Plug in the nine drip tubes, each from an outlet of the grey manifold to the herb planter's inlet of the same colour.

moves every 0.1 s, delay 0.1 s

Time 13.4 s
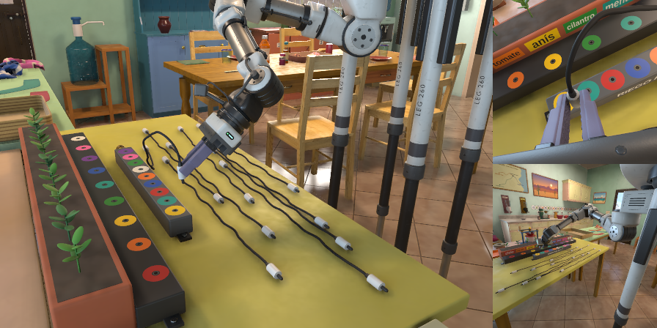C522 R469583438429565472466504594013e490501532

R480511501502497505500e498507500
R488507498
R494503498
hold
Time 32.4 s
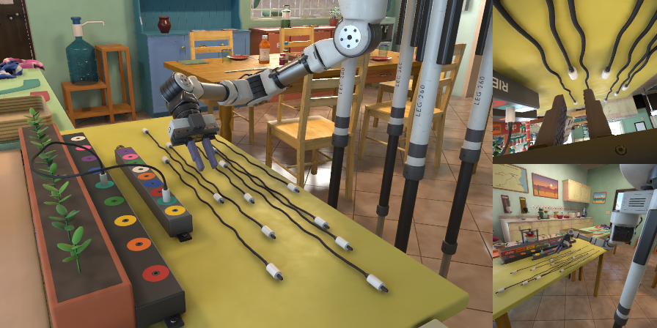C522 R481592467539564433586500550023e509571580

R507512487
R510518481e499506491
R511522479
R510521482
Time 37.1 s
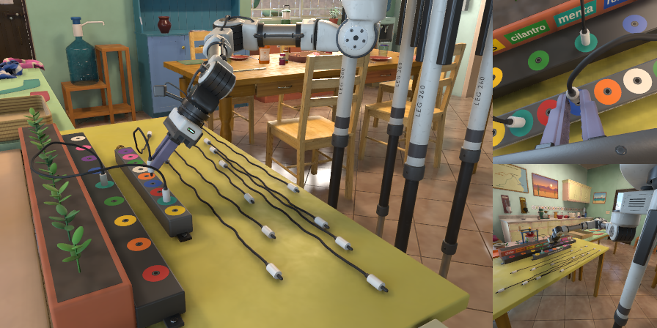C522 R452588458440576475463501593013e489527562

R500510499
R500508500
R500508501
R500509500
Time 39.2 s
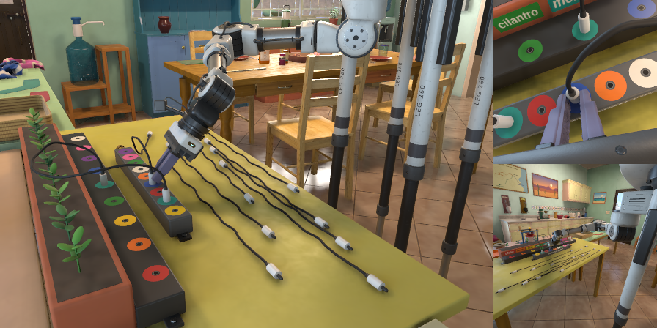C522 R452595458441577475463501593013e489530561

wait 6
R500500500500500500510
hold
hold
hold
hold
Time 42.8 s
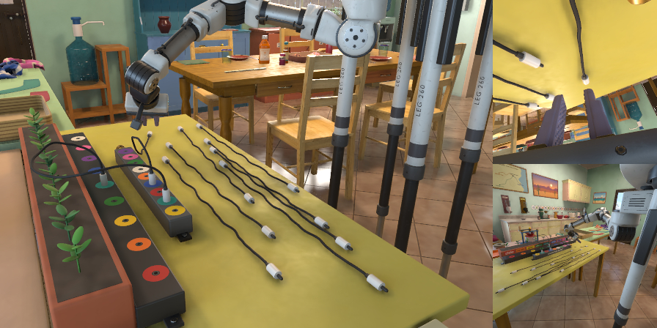C522 R429590547487568572401498485023e491508564

R488507525
R494504513
hold
hold
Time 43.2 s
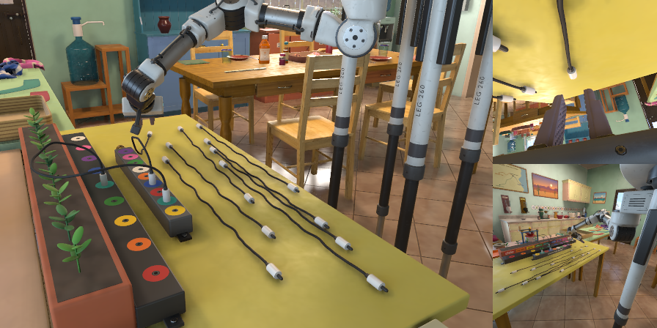C522 R424592557485565575402500481023e491510566

R500501501
R499505506
R498510512500501500500
R497517520500503500500
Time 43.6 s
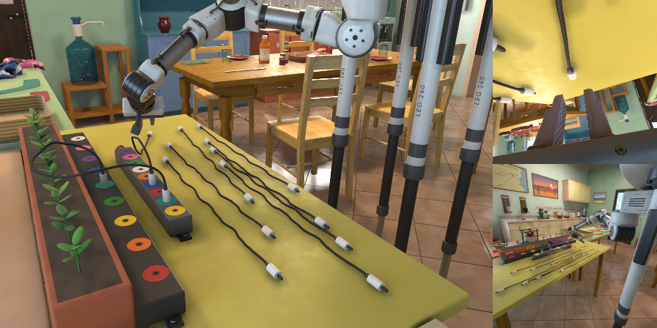C522 R424594558485565575402500481023e491511567

R497523524500504500500
R498523522e501522511
R498519517500501500500
R499513510
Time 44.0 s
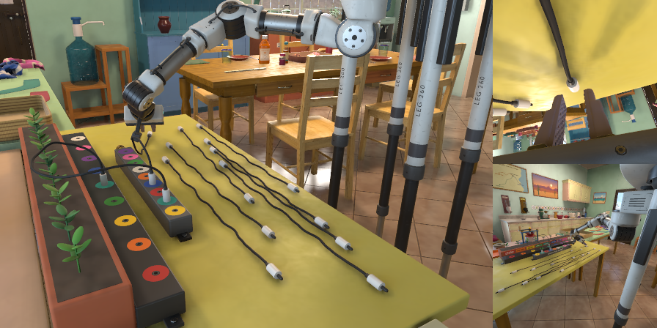C522 R423603567489565576401500485023e491519571

R499509505
hold
hold
R500500500
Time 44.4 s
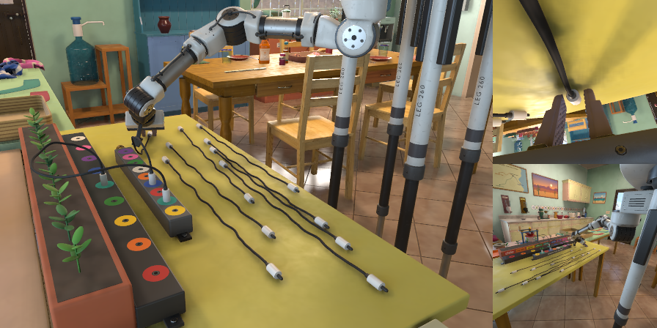C522 R423606569489565576401500485023e491521571

R500500500500500500477
hold
hold
hold
hold
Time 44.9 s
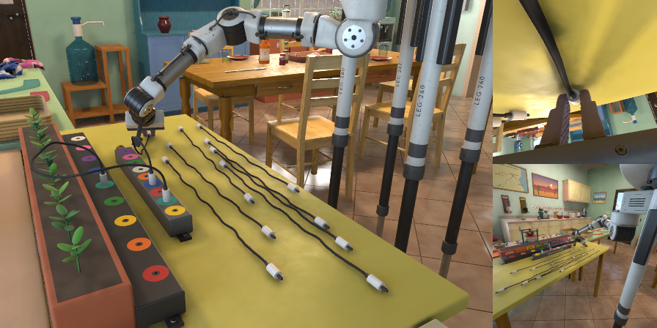C522 R423606569489564576401500485014e491521571

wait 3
R501492496
R503481490
R506467479499501501500
R510457468497502502500
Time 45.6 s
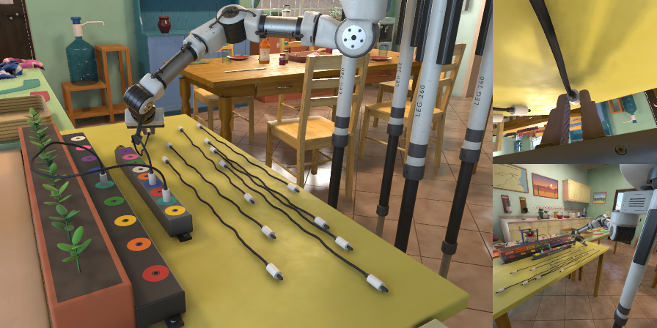C522 R423601566489565576401500485014e492516571

R512454460492506505500e503470497
R514457456488510508500e504472498
R514461455484514511500e505477501
R514465454481516513500e507481506
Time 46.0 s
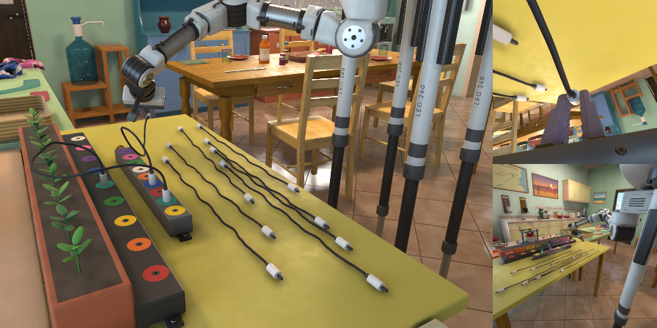C522 R429582549489573567401489496014e494504571

R514469454479516514500e507484508
R514471454479516514500
R514473453479517514500
R513475452479517514500e505492506
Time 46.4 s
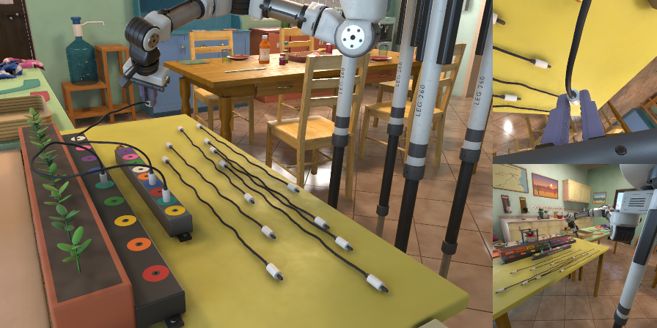C522 R435568530487588546407473525014e497499575

R512476451479517514500e504493504
R512478450479516514500e503494502
R511480449479516514500e501497500
R509482448479516514500e499498496
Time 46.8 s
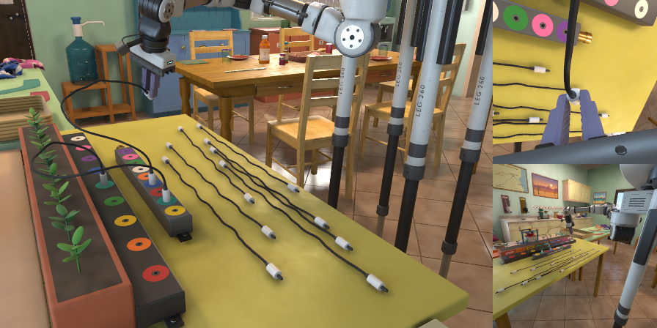C522 R440558509476595522424468556014e498496575

R505488448480516514500e497500492
R499495451481516513500e494504489
R489508458481515513500e492512490
R478521467481515513500e491521493
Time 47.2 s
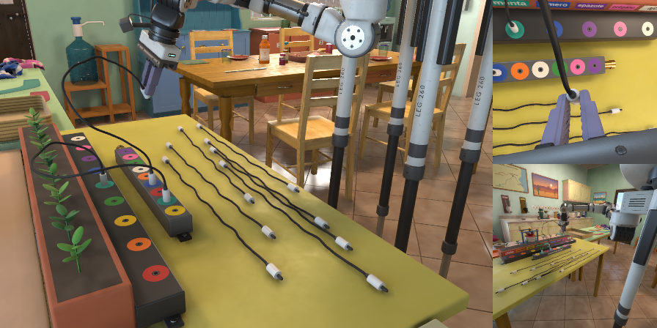C522 R442554488461592502446475580014e495498571

R470533478481515514500e492530500
R464540487481515514500e493536504
R461546492483513512500e493540501
R461546493486510510500e493540495
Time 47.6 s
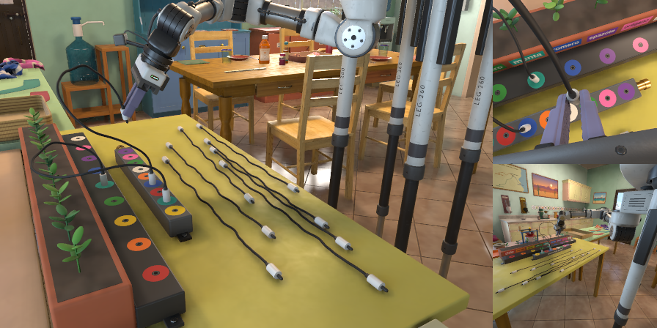C522 R429568479443582489469491595014e492512570

R465542494491507506500e494535491
R471534496496503503500e495525488
R480523498499501502500
R487515500
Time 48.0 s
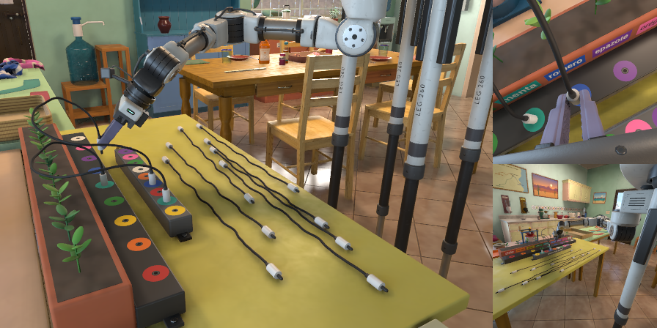C522 R416584476437576485477500597014e490523566

hold
R498503501
hold
hold
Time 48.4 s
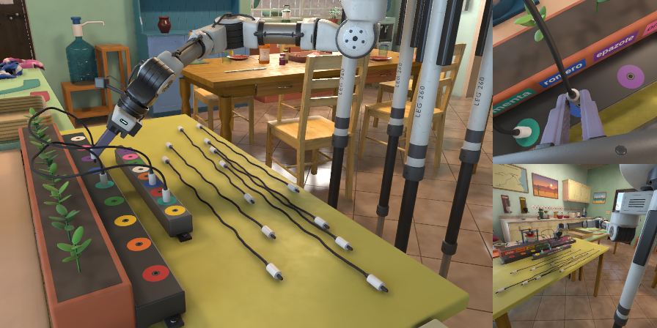C522 R413587475436575485477500597014e489525565

hold
hold
hold
R500504500
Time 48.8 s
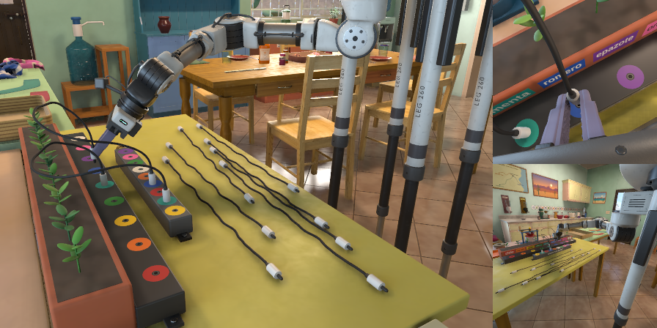C522 R413587475436575485477500597014e489525565

R500508500
R500510500500501500500
R500510500
R500509500
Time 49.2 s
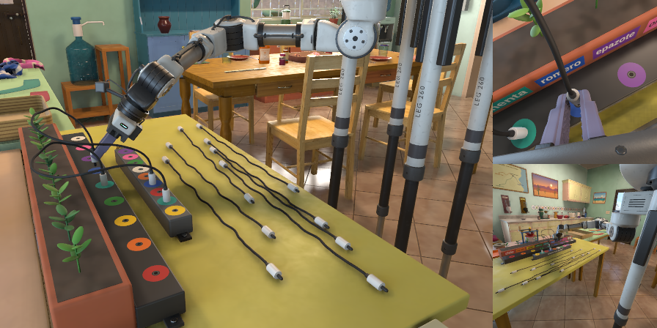C522 R413590475436575486478500598014e489527564

R500508500
R500509500
R500512500
R499516500e500504498
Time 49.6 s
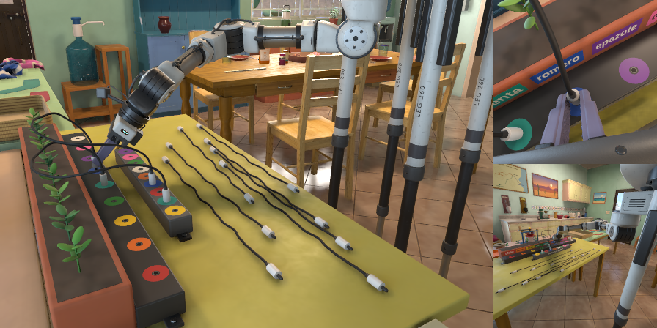C522 R414593475435575485478500598014e489529564

R499520500e499506495
R499521500
R499525500
R499526500
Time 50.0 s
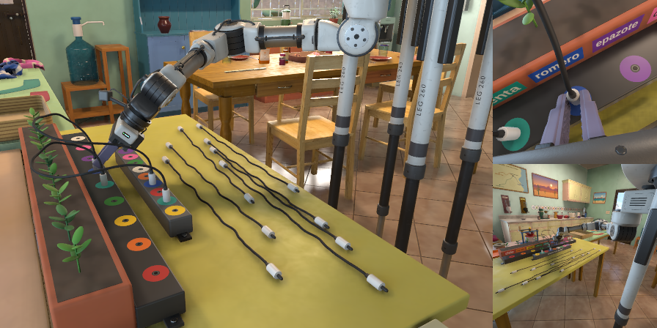C522 R414594475434573485478500598014e489530564

R499523500
hold
R499520500
R499510500
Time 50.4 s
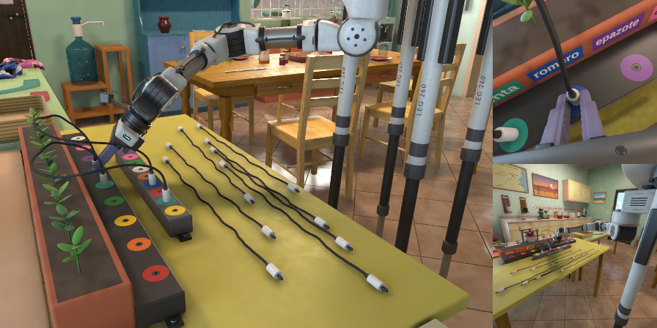C522 R414595475433573485478501598014e490531564

R499500500
R500497500
hold
R500497500
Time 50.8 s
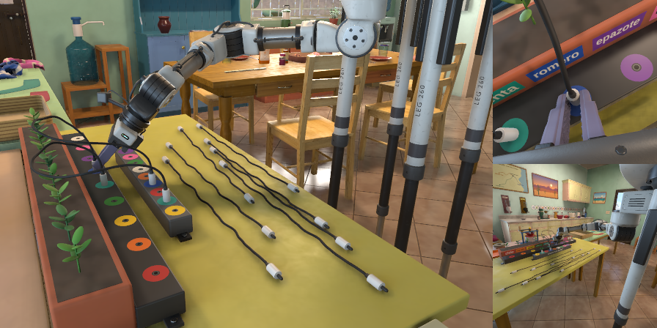C522 R413595475436575485478500598014e489530564

hold
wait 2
R500499500
hold
hold
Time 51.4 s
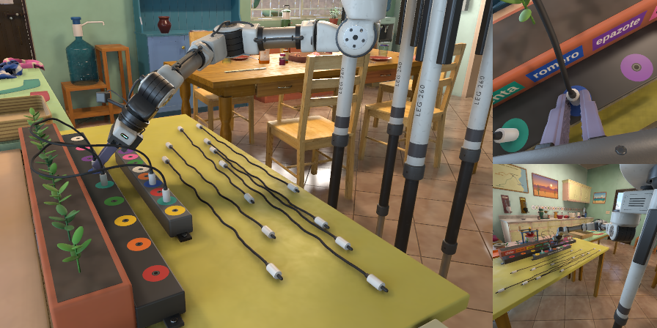C522 R413595475436576486478500598014e489530564

hold
R500500500
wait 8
R500500500500500500510
hold
hold
hold
hold
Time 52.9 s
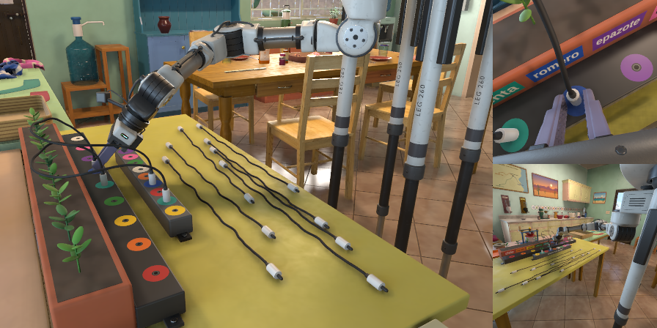C522 R413595475436576486478500598024e489530564

hold
R502498500
R507493501
R514484503501499500500
R522474505504497498500
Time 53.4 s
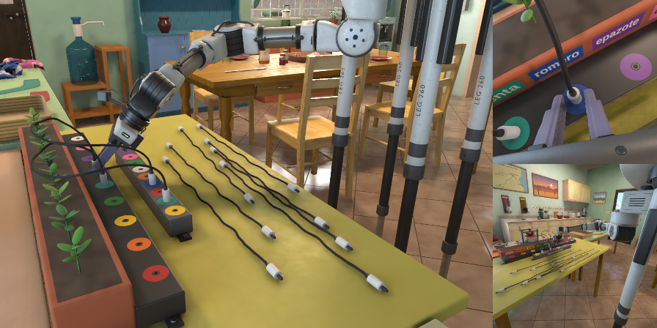C522 R415593476436576486478500598024e490528566

R526470506509492496500
R524472505517485492500e501461499
R520476504523481489500
R518479503525479488500
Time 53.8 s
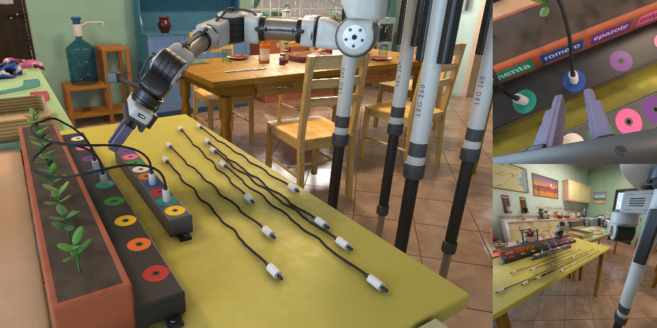C522 R425581478444582490462485591024e490514566

R517484505525478488500
R517488507524479489500
R518493510524479489500
R517499513525479489500e500485483
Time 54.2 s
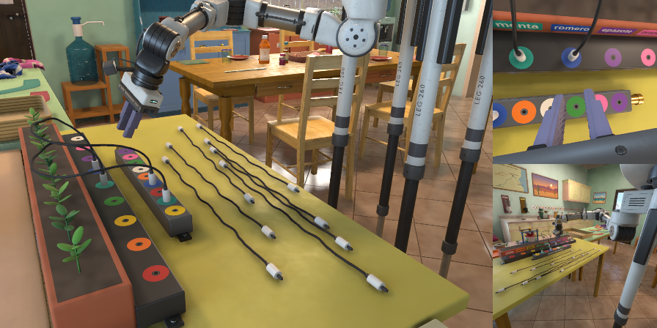C522 R432575481458591506433465565024e490505560

R516504515525479489500e500487482
R515507516525479489500
R515509516525479488500
R514510516525479488500
